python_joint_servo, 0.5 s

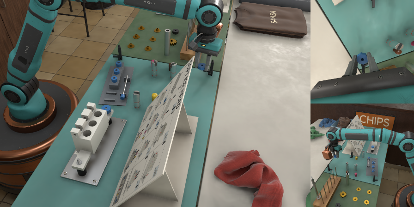R joints -9 26 71 0 83 -76, 906 134 904, 0 0 -100, -100 9 0, 28. Camera 1051 -753 1572, -25 67 -70, 93 36 0
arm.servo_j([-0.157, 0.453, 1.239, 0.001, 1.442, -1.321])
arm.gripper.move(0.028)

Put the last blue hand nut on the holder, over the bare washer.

arm.servo_j([-0.042, 0.359, 1.214, -0.002, 1.568, -1.339])
arm.gripper.move(0.000)
